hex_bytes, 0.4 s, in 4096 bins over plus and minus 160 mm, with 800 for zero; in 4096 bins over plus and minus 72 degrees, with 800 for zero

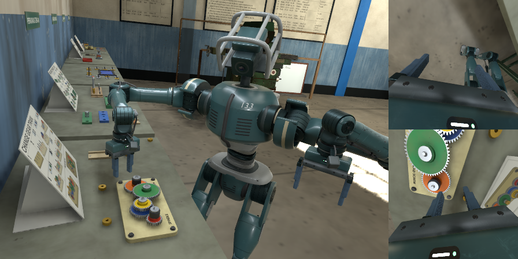R -207 504 880, 0 100 1, -66 0 -75, 46. L 391 399 676, 0 100 1, -83 0 56, 110. Base. Camera 607, 3 34 94, 100 -10 0

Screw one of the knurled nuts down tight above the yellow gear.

4FC92C9A37F07FF53A93E800800800800800800000800800800
